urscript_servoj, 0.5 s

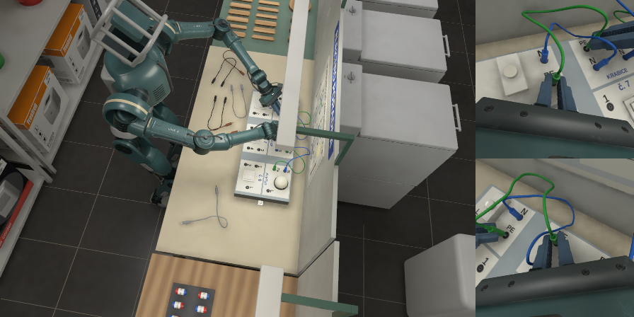R joints 73 4 -88 37 -86 33 -21, 703 19 74, 50 50 -71, 71 -70 0, 12. L joints 72 36 -92 78 -122 31 27, 648 134 72, 62 -36 -69, -50 -86 0, 11. Torso joints 408. Base. Camera 569 -953 1572, -5 47 -88, 99 16 3
servoj([1.2714, 0.0705, -1.5330, 0.6436, -1.5082, 0.5846, -0.3591]) # right
rq_move(228) # right
servoj([1.2507, 0.6295, -1.6088, 1.3665, -2.1361, 0.5366, 0.4742]) # left
rq_move(230) # left
set_torso([0.408])
set_base([0.000, 0.000, 0.0000])

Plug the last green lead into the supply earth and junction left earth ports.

servoj([1.2451, 0.0464, -1.5177, 0.5907, -1.4896, 0.5778, -0.4121]) # right
rq_move(254) # right
servoj([1.2351, 0.6115, -1.6164, 1.3317, -2.1193, 0.5259, 0.4529]) # left
rq_move(255) # left
set_base([0.000, 0.000, 0.0001])
